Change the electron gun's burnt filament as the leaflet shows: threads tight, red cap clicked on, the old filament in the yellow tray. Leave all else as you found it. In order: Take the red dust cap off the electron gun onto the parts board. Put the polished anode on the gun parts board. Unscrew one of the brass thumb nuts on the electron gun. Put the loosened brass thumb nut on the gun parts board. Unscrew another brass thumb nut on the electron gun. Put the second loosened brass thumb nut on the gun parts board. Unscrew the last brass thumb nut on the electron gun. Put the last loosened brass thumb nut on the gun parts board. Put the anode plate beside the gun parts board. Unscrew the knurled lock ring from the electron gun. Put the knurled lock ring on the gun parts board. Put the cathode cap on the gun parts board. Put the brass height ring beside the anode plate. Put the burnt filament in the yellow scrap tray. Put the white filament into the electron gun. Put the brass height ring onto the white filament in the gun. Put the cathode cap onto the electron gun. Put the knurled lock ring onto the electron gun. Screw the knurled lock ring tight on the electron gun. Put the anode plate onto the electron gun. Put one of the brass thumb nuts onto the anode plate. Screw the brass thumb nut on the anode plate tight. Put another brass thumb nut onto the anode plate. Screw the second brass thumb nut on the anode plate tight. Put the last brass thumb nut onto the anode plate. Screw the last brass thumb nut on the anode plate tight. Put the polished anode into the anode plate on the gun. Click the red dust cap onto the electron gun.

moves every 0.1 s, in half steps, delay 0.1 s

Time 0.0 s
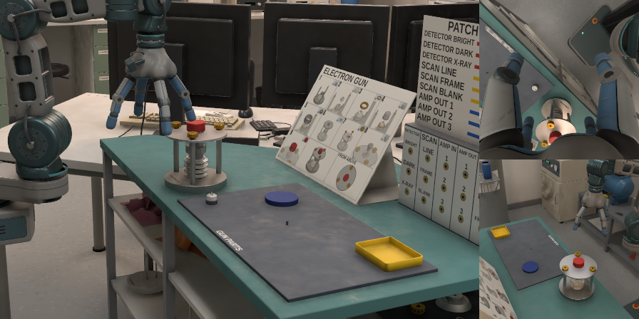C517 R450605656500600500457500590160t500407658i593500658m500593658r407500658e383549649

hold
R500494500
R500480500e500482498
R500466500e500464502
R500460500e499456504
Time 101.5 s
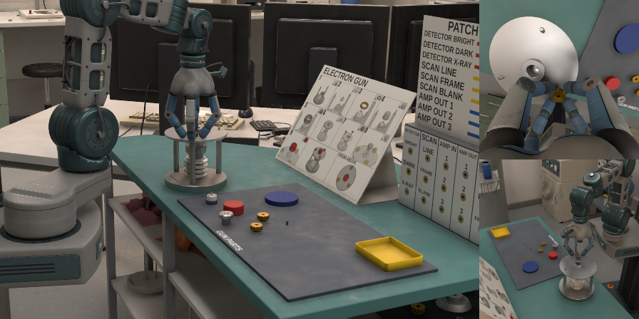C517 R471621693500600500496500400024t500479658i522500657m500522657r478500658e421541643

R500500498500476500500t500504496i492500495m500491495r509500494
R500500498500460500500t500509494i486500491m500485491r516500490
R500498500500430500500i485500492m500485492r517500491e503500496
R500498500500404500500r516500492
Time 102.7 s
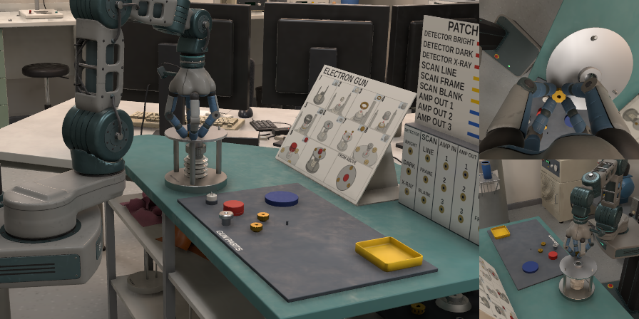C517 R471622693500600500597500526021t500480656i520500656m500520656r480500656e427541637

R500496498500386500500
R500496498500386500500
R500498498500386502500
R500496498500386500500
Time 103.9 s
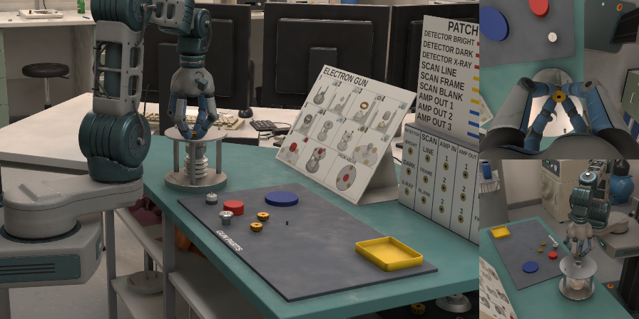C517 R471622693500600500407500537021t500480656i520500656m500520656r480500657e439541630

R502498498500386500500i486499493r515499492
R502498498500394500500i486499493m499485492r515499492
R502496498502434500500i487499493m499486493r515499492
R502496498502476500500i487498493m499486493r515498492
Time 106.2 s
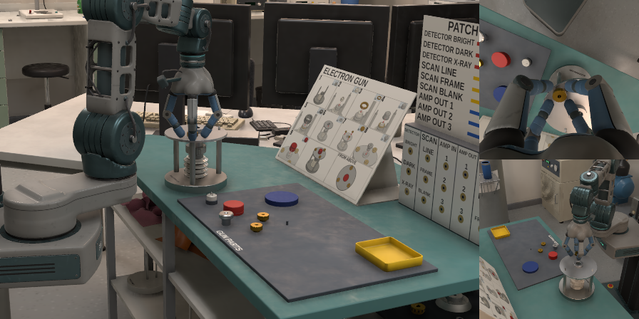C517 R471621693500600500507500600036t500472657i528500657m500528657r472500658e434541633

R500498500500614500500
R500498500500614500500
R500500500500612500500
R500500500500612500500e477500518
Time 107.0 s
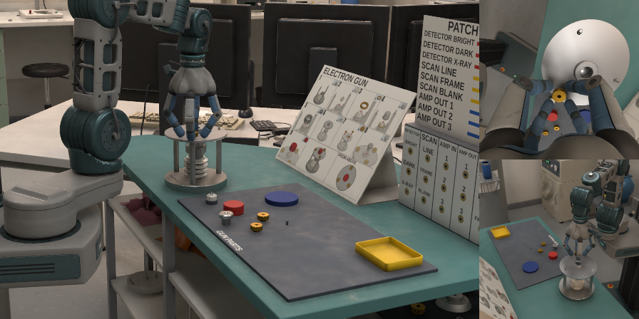C517 R471621693500600500599500484036t500472657i528500657m500528657r472500658e426541639

R500500500500614500500
R500500500500614498500
R500500500500614498500
R498498500500614500500
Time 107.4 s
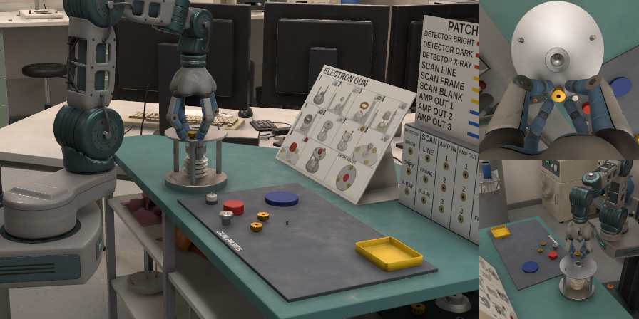C517 R471621693500600500554500416036t500472657i528500657m500528657r472500658e423541641

R500498500500588500500
R502500500500544500500
R500500500
hold
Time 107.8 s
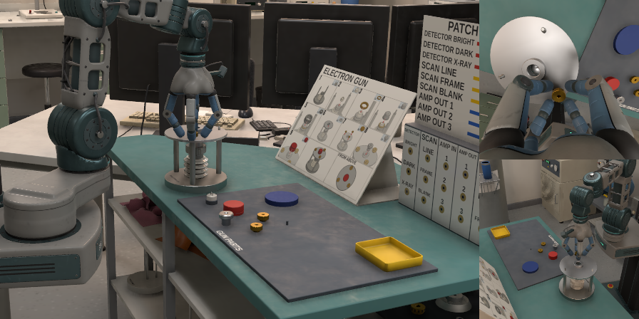C517 R471621693500600500496500400036t500472657i528500657m500528657r472500658e420541643

hold
Rt500511500i489500500m500488500r512500500
R500500500500498500500
R500500500500494500500t500506500i494500500m500494500r506500499
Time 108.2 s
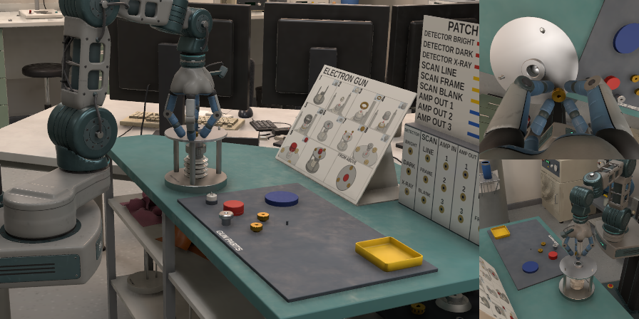C517 R471621693500600500496500400027t500477657i524500657m500523658r476500658e420541643

R500500498500488500500t500502498i496500498m500496497r505500497
R500502498500476500500t500506495i489500493m500489492r512500492
R500500500500462500500m500489494
R500498500500432500500i491500495m500491495r511500494
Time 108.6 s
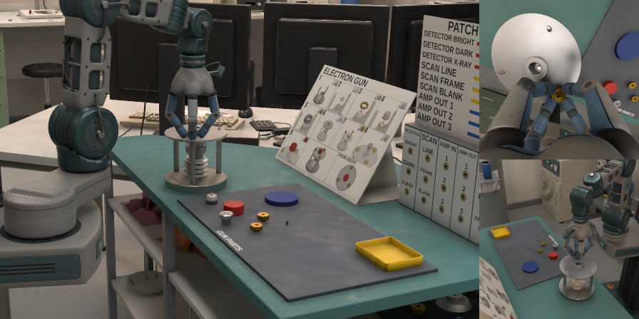C517 R471621693500600500509500400021t500479656i520500656m500519656r480500657e421541643

R500498500500402500500m500491496r511500495
R500496500500388500500t500507497i489500495m500489495r513500494
R500496498500386500500t500508496i487500493m500487493r514500493
R500498498500386500500t500509496i486500493m500486493r515500492
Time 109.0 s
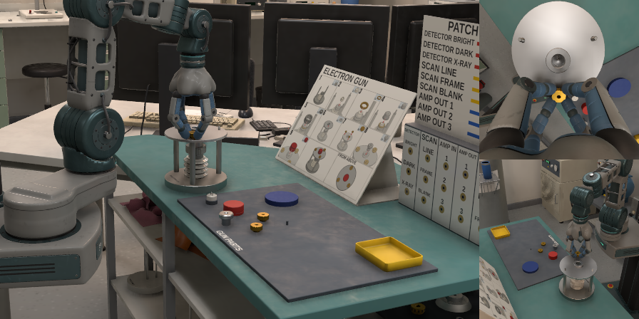C517 R471621693500600500571500430021t500479656i520500656m500519656r480500656e423541641

R500498498500386500500
R500496498500386502500
R500496498500386502500
R500496498500386500500
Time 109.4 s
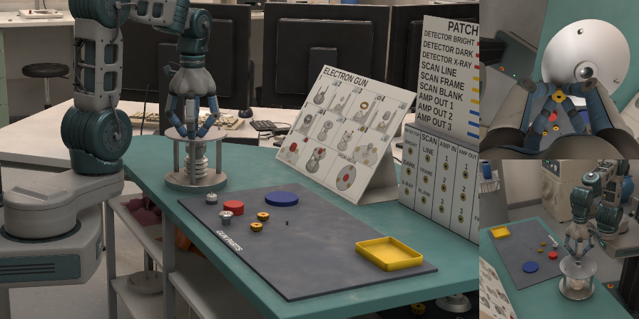C517 R471621693500600500600500505020t500480656i520500656m500519656r480500656e427541638

R500496498500386500500
R500496498500386500500
R500496498500386502500
R500496498500386502500
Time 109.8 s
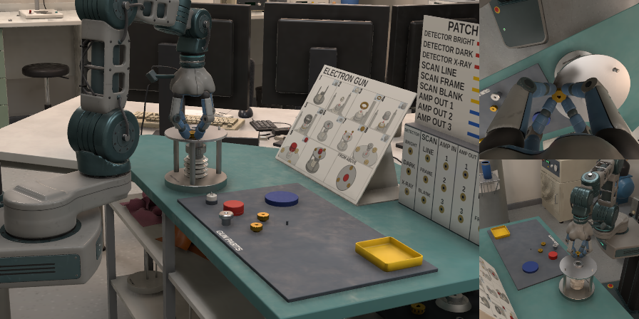C517 R471621693500600500563500578020t500480656i520500656m500519656r480500656e430541635

R500496498500386500500
R500496498500386500500
R500496498500386500500
R502496498500386500500
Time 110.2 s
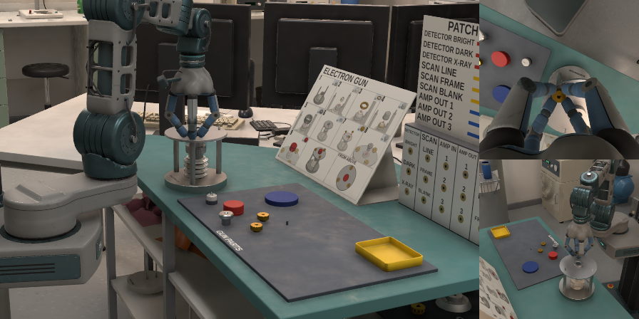C517 R471621693500600500485500599020t500480656i520500656m500519656r480500656e435541632

R502496498500386500500i486499493r515499493
R502496498500388500500
R502496498500388500500i486499493r515499493
R502496498502386500500i486499493r515499493
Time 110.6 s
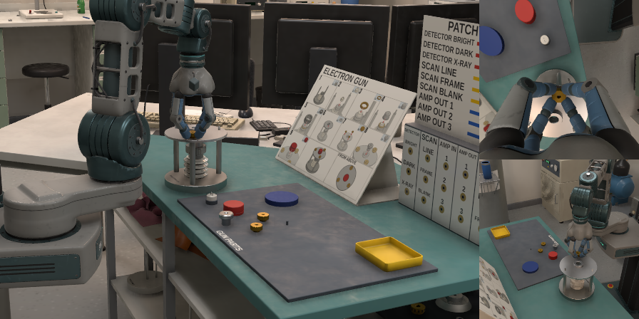C517 R471621693500600500417500556020t500480656i520500656m500519656r480500656e438541630

R502496498502386500500i486499493r515499493
R502496498500386500500i486499493r515499493
R502498498500394500500i486499493r515499492
R502498500500432500500i486499493r515499492
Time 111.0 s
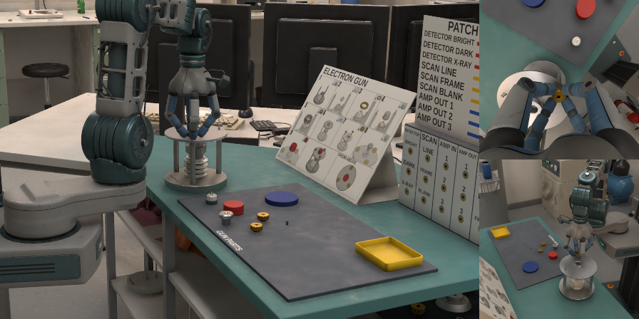C517 R471621693500600500403500476020t500480656i519500656m500519656r480500657e441541629

Ri486499493r515498492
Ri486498493r515498492
Ri486498493r515498493
Ri486498493r515498493
Rt500504499i493499497m500493497r508499497
Rt500501500i501500500m500499500r500500499
R502498498500512500500t500498500i502500500m500502500r498500500
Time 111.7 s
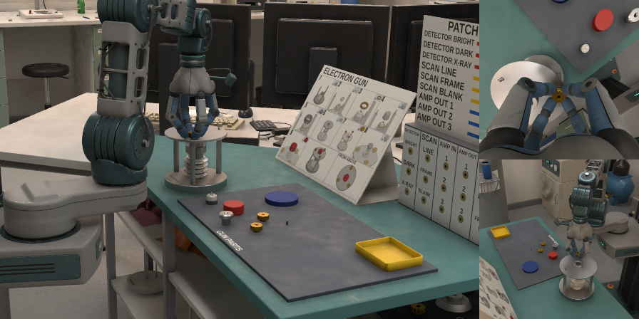C517 R471621693500600500410500457021t500480656i520500656m500519656r480500657e442542628

R502498498500534500500t500496500i504500500m500504500r496500500e489498502
R500498500500562500500
R498500500500590500500t500498500
R500500500500606500500
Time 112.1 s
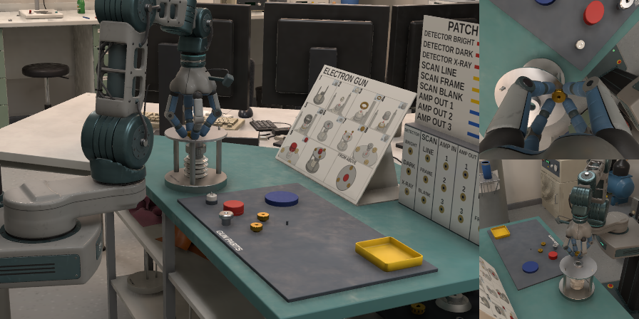C517 R471621693500600500402500480028t500476656i523500656m500523657r476500657e441541629

R500500500500612500500t500499500i502500500m500502500r498500500
R500500502498614500500t500497501i503500501m500503501r497500501
R500500500498614500500i503500501m500503501r497500500
R500500500500614500500m500503501
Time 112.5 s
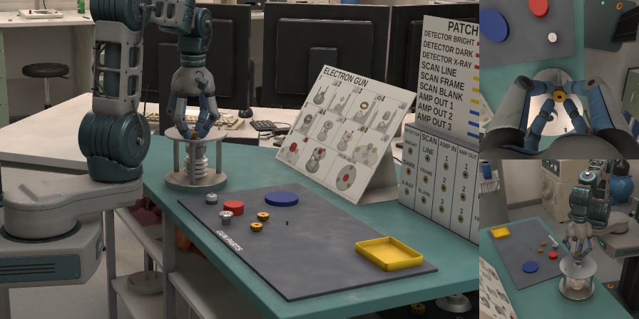C517 R471621693500600500417500556031t500475656i525500656m500525657r474500657e438541630

R500500500500614500500r499500500
R500500500500614500500t500499500i501500500
R500500500500614500500
R500498500500614500500i501500500
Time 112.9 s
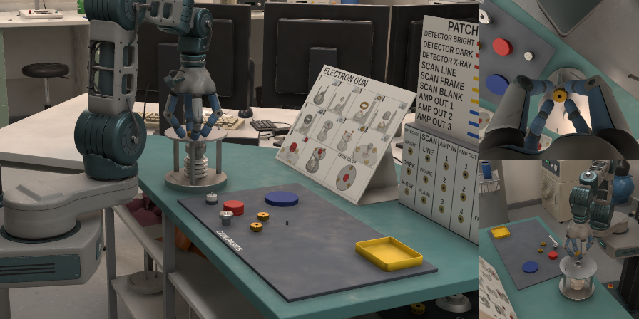C517 R471621693500600500486500599036t500473657i527500657m500528658r472500657e435541632

R500500500500614500500
R500500500500614500500
R498500498500614500500e475500516
R498500498500614500500
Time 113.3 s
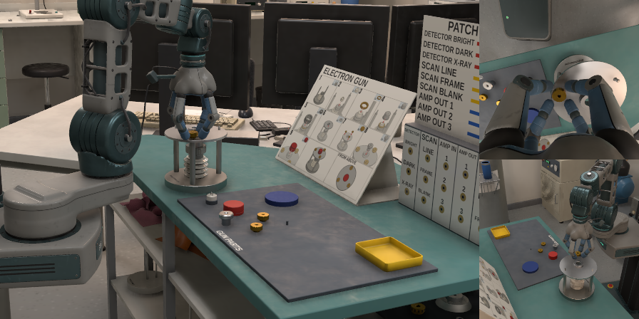C517 R471621693500600500564500577036t500472657i528500657m500528658r472500657e431541634

R500500500500612500500
R502498500500612500500
R500498500500614500500
R498500500500614500500
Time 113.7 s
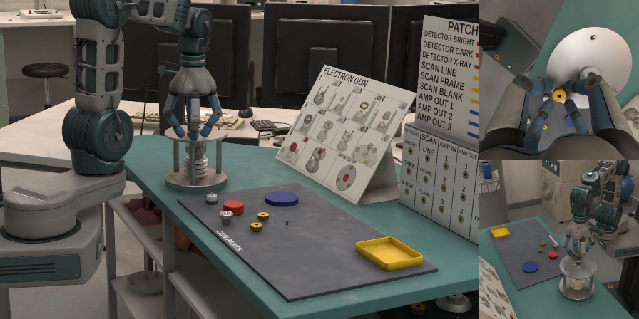C517 R471621693500600500600500504036t500472657i528500657m500528658r472500657e427541638

R500500500500614500500
R502500500500614500500
R500500500500614500500
R498500500500614500500
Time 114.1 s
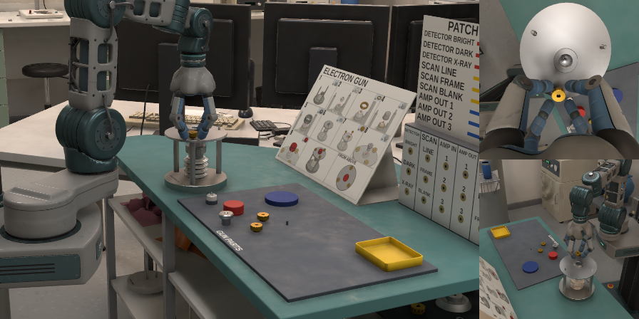C517 R471621693500600500570500429037t500472657i528500657m500528658r472500657e423541641

R500500500500614500500
R500500500498588500500
R500500500498544500500
hold
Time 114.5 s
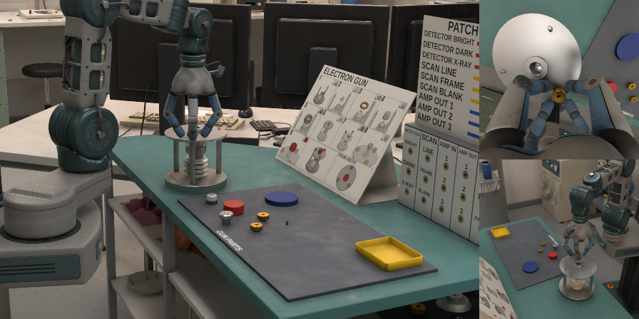C517 R471621693500600500501500400037t500472657i528500657m500528658r472500657e421541643

hold
hold
Rt500505500i495500500m500494500r506500500
R500500500500498500500t500511500i489500500m500488500r512500500
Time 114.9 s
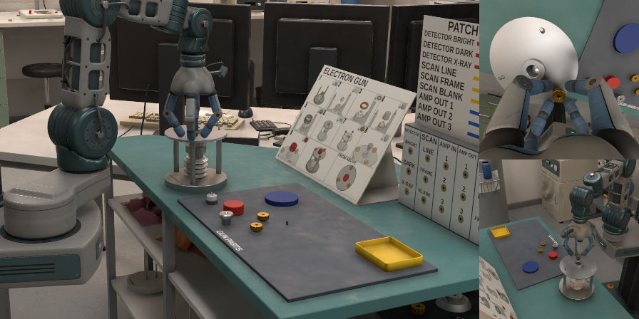C517 R471621693500600500496500400036t500472657i528500657m500528658r472500657e421541644

R500500500500494500500t500511500i489500500
R500498500500488500500t500503499i495500498m500494498r505500498
R500500498500476500500t500505496i490500495m500489494r511500494
R500500498500460500500t500510493i484500490m500483489r517500489
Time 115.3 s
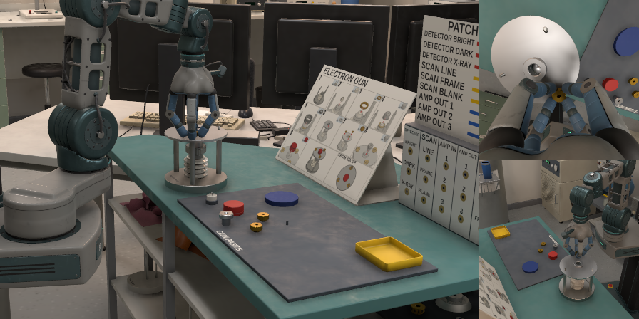C517 R471621693500600500502500400022t500479658i521500658m500520658r479500658e421541643

R500498500502432500500
R500498500502404500500i485500492m500484491r516500491
R500496500500388500500t500509496r516500492
R500496500500386500500m500485492
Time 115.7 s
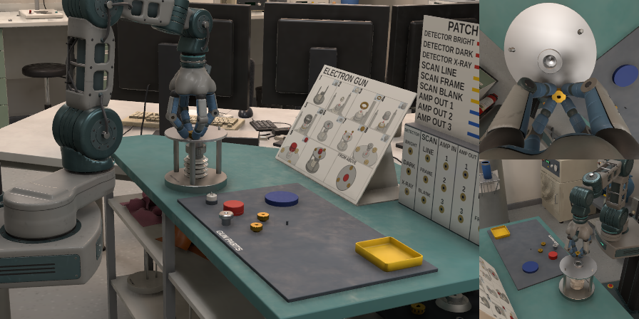C517 R471621693500600500555500416020t500480656i519500656m500519656r480500656e422541642

R500496498500386500500
R500496498502386500500
R500496498500386500500
R500496498500386500500
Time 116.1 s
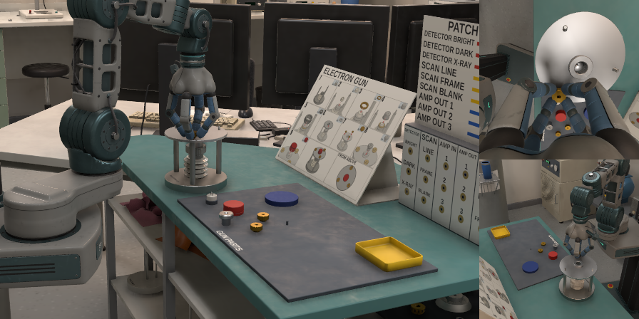C517 R471621693500600500599500484020t500480656i519500656m500519656r480500656e426541638

R500496498500386502500
R500496498500386502500
R500496498500386500500
R500496498500386500500
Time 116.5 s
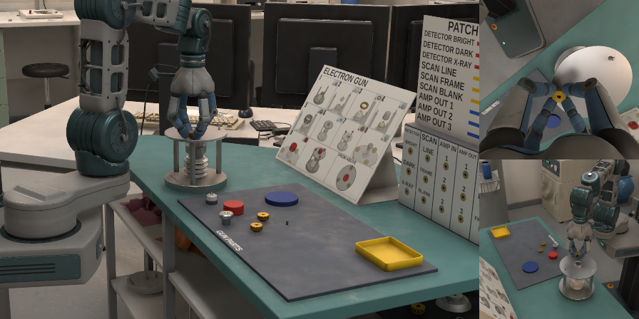C517 R471621693500600500578500563020t500480656i519500656m500519656r481500656e430541636

R500496498500386500500
R500496498500386500500
R500496498500386500500
R500496498500386500500
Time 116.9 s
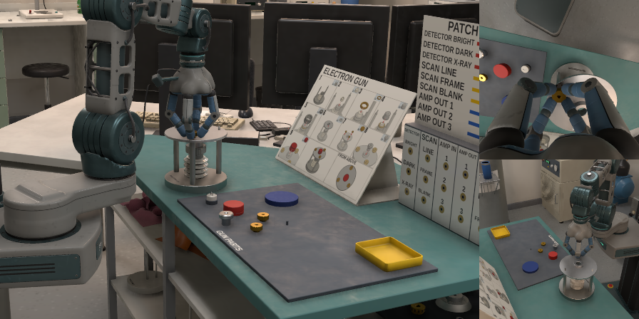C517 R471621693500600500506500600020t500480656i519500656m500519656r480500656e434541633

R500496498500386500500
R502496498500386500500
R500500498500386500500
R500500498500388500500
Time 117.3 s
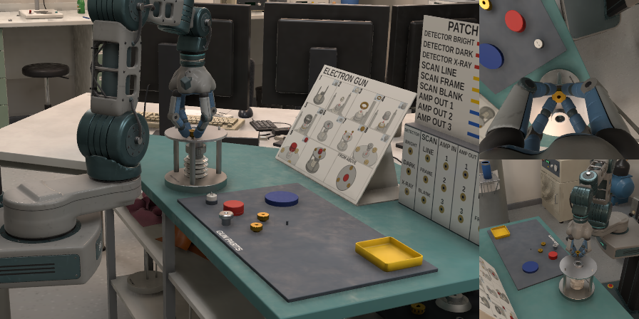C517 R471621693500600500430500571020t500480656i519500656m500519656r481500656e437541630

R500498498500388500500
R502498498500386500500
R500498500500386500500
R500496500500394500500
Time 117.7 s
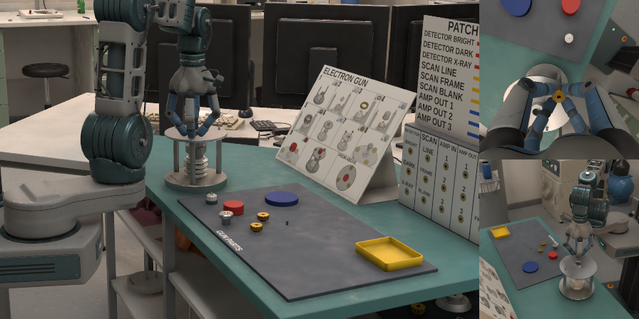C517 R471621693500600500400500496020t500480656i519500656m500519656r480500656e441541629

R500496498500432500500
R500498498500474500500
hold
Rt500505498i491499496m499490496r511499495
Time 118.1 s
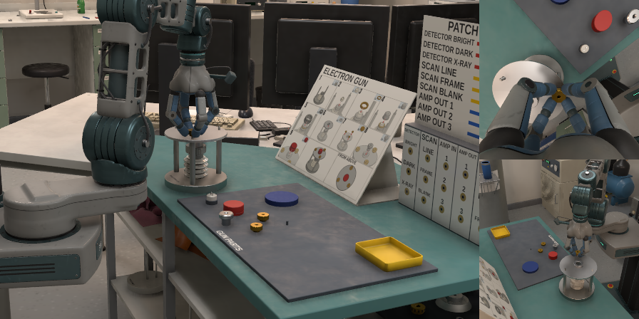C517 R471620693500600500410500457020t500480656i519500656m500519656r480500656e442541628

Ri491499496m499490496r511499495
R500496500i491499496m499490496r511499495
R500488500i490499496m499490495r511499495
R509480493500516500500i490499496m499490495r511499495
R521474483500542500500i490499495m499490495r511499495e491498494
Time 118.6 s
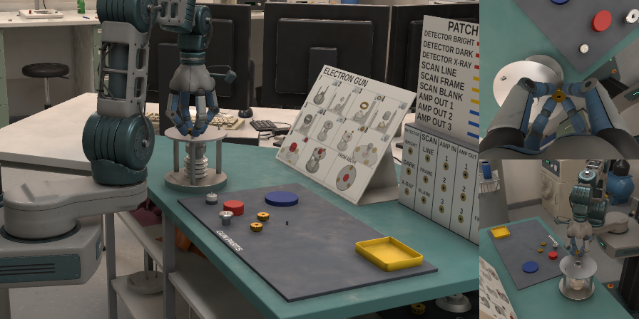C517 R471619693500600500410500457021t500480656i520500656m500519657r480500657e442541628

R542478468500562500500t500507497i489499494m499489494r512499494
R560488453500570500500i487499493m499487493r514499493
R581500436500572500500t500509496i486499493m499485493r515499492
R593510426500572500500i485498493m499485493r516498492
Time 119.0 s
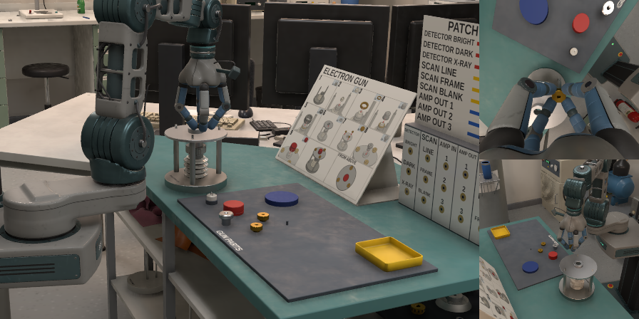C517 R479615687500600500400500495020t500480656i519500656m500519656r480500657e442541625

R597522425498570500500i485498493m499485493r516498492
R597534425498570500500i485498493m499485493r516498492
R595546426500570498500i485498493m499485493r516498492
R593552428500570498500i485498493m499485493r516498492
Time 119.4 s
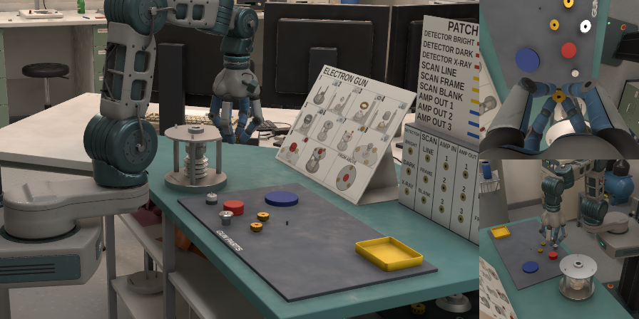C517 R499619671499600500411500546020t500480656i519500656m500519657r480500656e448542622

R591554428500570500500i485498492m499485492r516498492
R593554428500570500500i485498492m499485492r516498492
R593554430498570498500i485498492m499485492r516498492
R591556430498570498500i485498493m499485493r516498492
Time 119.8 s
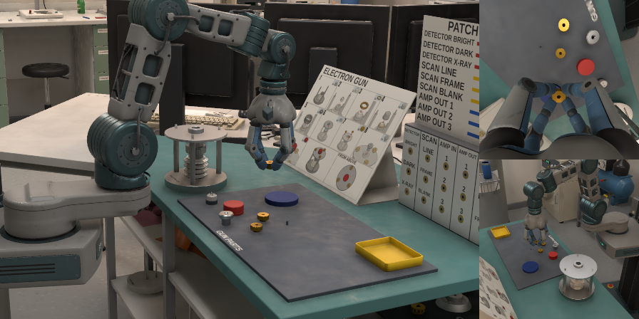C517 R519631656499600500446499584020t500480656i519500656m500519657r480500656e459544622

R577562440500554498500i485498493m498485493r516498492
R556568456500528498500i485498493m498485493r516498492
R530568477i485498492m498485492r516498492
R513560494i485498492m498485492r516498492
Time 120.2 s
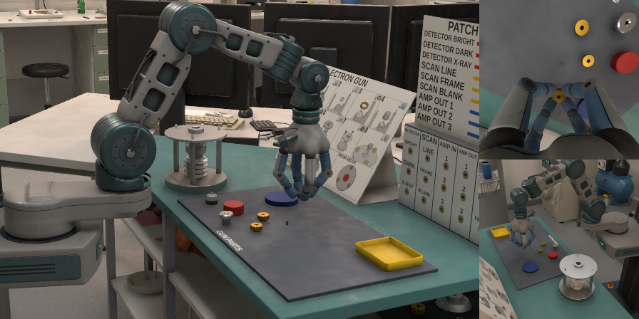C517 R535644643499600500481500598020t500480656i519500656m500519657r480500656e473550620

R502544500i485498492m498485492r516498492
R500526502i485498492m498485492r516498492
R498512502i485498492m498485492r516498492
Rt500506498i491498496m498491496r511498495
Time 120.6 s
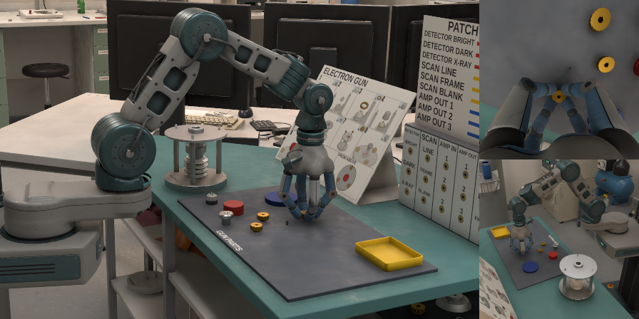C517 R537654642500600500481500598020t500480656i519500656m500519657r480500656e477553621

Ri491498496m498491496r511498495
Rt500506497i491498495m498491495r511498494
Ri491498495m498491495r511498494
R500500500t500505498i493498497m499493497r509498496
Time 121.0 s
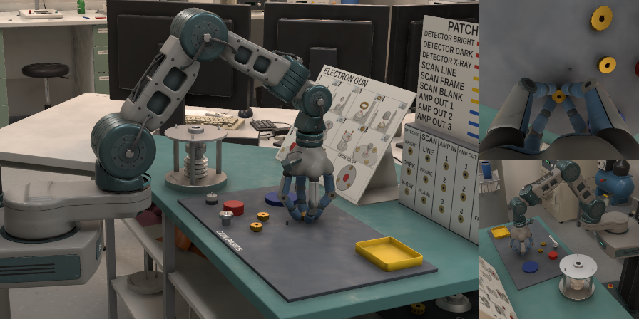C517 R536654642500600500481500598021t500480657i520500657m500519657r480500657e477553621

Rt500501500i497499499m500497499r503499499
Rt500499500i501500500m500501500r499500500
Rt500497500i503500500m500503500r497500500
Rt500495500i505500500m500505500r495500500
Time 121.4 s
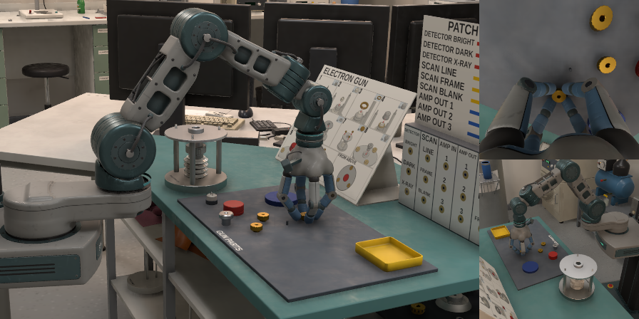C517 R536654642500600500481500598023t500479657i521500657m500521657r479500657e477553621

Rt500493500i506500500m500507500r494500500
Rt500496501i505500501
hold
R500498500
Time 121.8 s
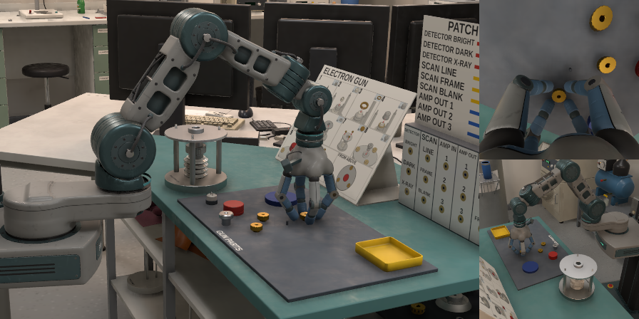C517 R536654642500600500481500598036t500472657i527500657m500527657r473500657e477553621

R500490500
R500480500r499500501
R500468500t500499500
R500458500
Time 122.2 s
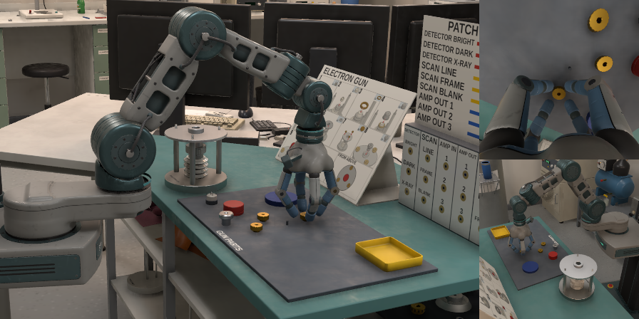C517 R536651642500600500481500598036t500473658i527500657m500528657r472500657e477553621

R500454500
R500460500
R500476500
hold
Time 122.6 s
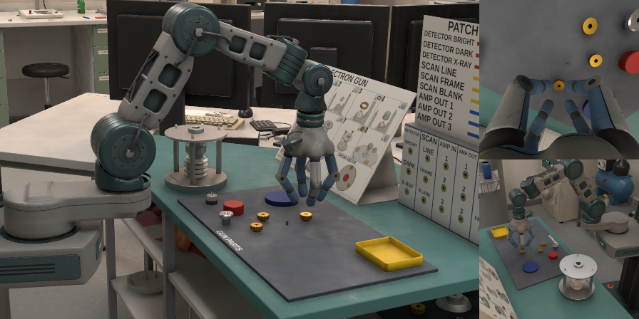C517 R537643643500600500481500598037t500472658i527500657m500528657r472500658e474551620

hold
R500500500
hold
R495496505500502500500t500488500i513500500m500512501r489500500
R486490514500508500500t500477500i524500500m500524501r477500500
R473480528500514500500t500467500i535500500m500534500r466500500
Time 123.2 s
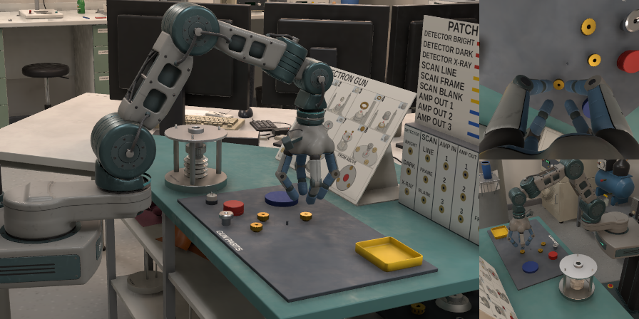C517 R536642643500600500481500598041t500470658i529500658m500530657r470500658e473550620

R461472540500518500500t500463500i539500500m500539500r461500500
R449462554500516500500t500465500i540500499m500540499r460500499
R436454567500516500500t500468499i532500499m500532499r467500499
R427446575500516500500i523500499m500522499r477500499
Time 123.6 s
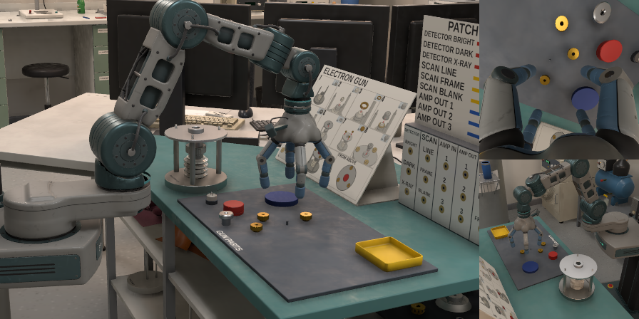C517 R528636651500600500492500600125t500427659i571500659m500571659r429500659e466547623

R422444580500516502500i512500499m500512499
R420442582500516502500
R419444584500516502500
R419450586500516502500
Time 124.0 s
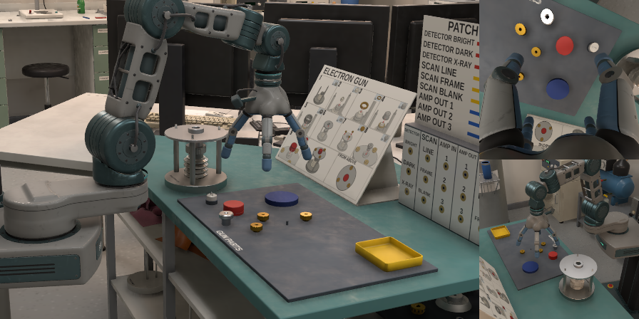C517 R512625667501600500505500600160t500407657i593500657m500593657r406500658e454543628

R417460588500516502500
R414474589500516500500
R412486591502514500500
R414494589502514500500
